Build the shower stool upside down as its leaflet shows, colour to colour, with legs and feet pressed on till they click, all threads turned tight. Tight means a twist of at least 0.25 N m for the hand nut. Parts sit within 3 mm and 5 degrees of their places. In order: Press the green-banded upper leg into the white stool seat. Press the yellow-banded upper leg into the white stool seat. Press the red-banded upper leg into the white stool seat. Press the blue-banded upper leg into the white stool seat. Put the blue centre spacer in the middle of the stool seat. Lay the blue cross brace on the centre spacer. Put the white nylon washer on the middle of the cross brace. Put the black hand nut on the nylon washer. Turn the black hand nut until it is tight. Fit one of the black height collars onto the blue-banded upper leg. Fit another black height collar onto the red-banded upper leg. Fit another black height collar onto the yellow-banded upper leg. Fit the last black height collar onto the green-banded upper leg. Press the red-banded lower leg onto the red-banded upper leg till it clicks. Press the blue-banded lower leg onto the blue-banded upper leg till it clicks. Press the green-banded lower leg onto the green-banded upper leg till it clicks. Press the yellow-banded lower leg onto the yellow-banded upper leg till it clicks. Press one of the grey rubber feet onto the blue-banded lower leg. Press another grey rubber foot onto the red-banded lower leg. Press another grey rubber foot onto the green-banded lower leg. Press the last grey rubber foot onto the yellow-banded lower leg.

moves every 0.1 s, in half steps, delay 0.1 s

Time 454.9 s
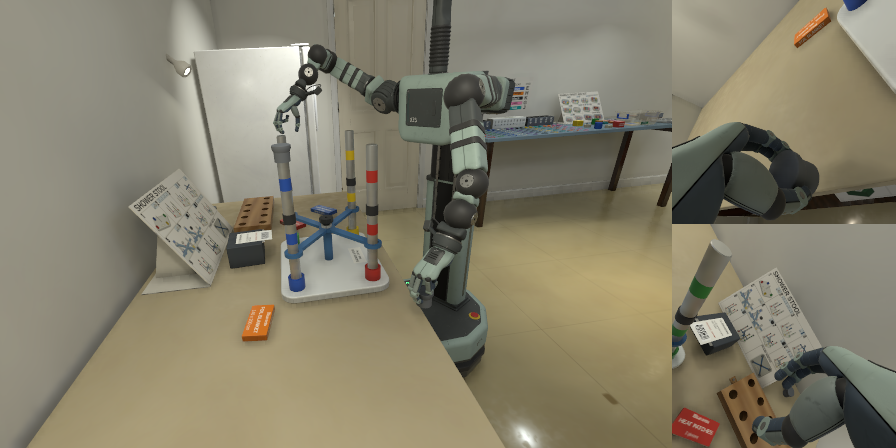C523 R457537553501600500412500453042t513512604i520566605m505567605r492534555e491481628 L550617412500600500577500564029t513481604i520441605m505440605r492464547e580512464

B480450576
B482455569
B484461560
B487467550
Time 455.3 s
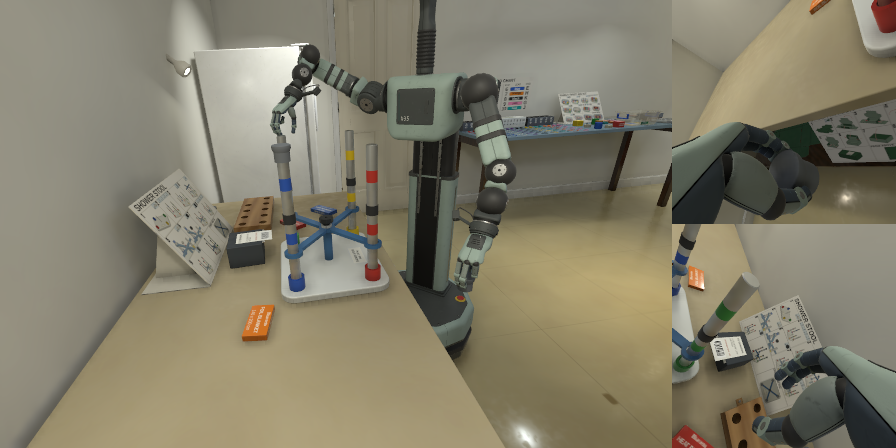C523 R456537543501600500424500435042t513512604i520566605m505567605r492534555e473481623 L578617426500600500561500579029t513481604i520441605m505440605r492464547e596512483

B489474540
B493484525
B496493511
hold
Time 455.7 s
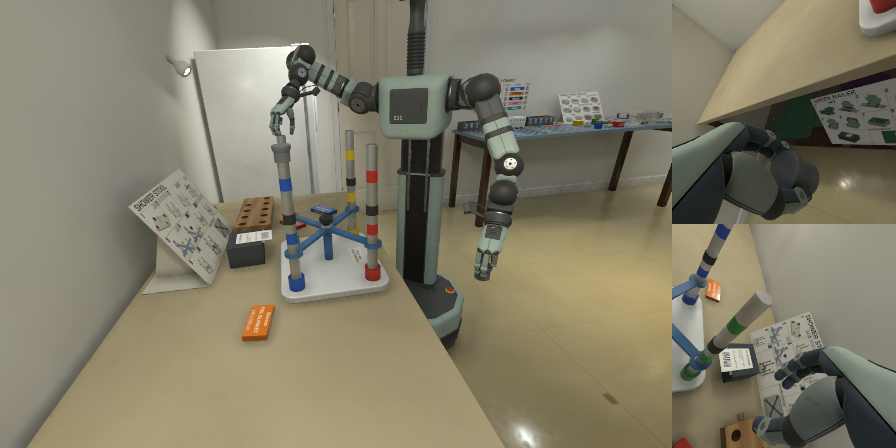C523 R456537537501600500432501426042t513512604i520566605m505567605r492534555e464481619 L591617435500600500551500586029t513481604i520441605m505440605r492464547e602513494

hold
hold
hold
hold
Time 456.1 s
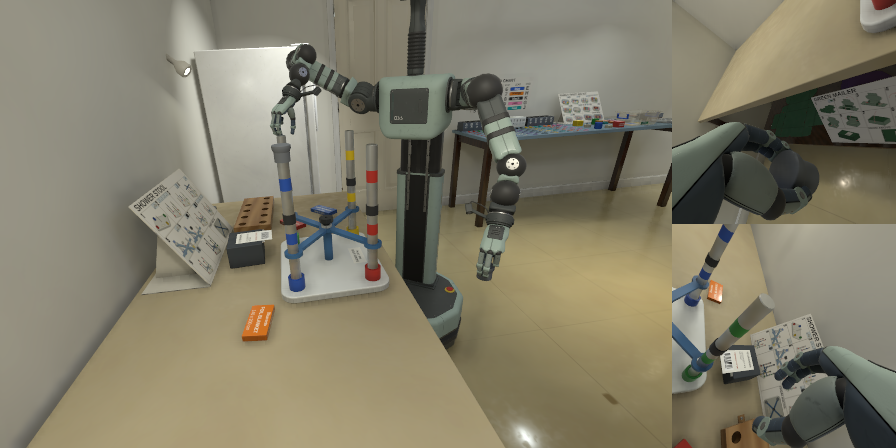C523 R457537537501600500433501426042t513512604i520566605m505567605r492534555e463481619 L592617435500600500551500586029t513481604i520441605m505440605r492464547e603512495

L487474506500504500500
L471452507500508500500
L457428507500512500500
L447414511500514500500
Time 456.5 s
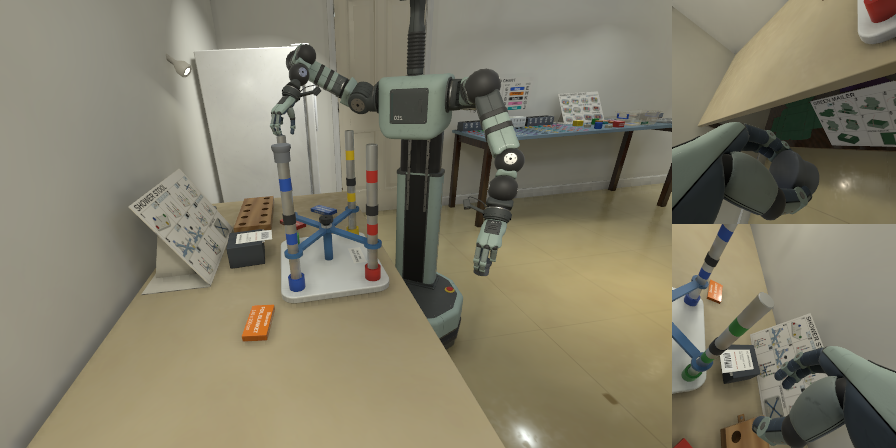C523 R457537537501600500433500426042t513512604i520566605m505567605r492534555e463481619 L589612436500600500553500585029t513481604i520441605m505440605r492464547e601508496

L443406511500514500500
L441404512500514500500
L443406511500514500500
L443404511500516500500
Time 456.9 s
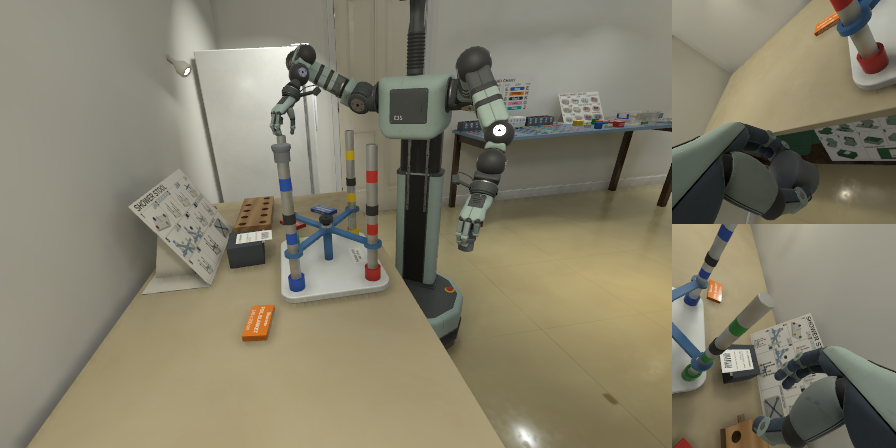C523 R457537537501600500433501426042t513512604i520566605m505567605r492534555e463481619 L577594438500600500562500579029t513481604i520441605m505440605r492464547e595494501

L443406511500516500500
L443404511500516500500
L443406511501514502500
L443404511501514502500
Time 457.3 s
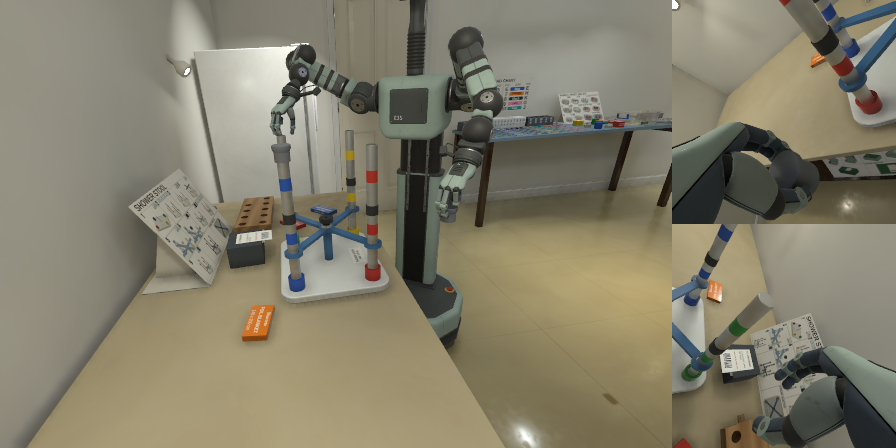C523 R457537537501600500433501426042t513512604i520566605m505567605r492534555e463481619 L565575440500600500570500571029t513481604i520441605m505440605r492464547e592482508

L443406511500516500500
L443406511500516500500
L443406511500516500500
L444406510500514500500
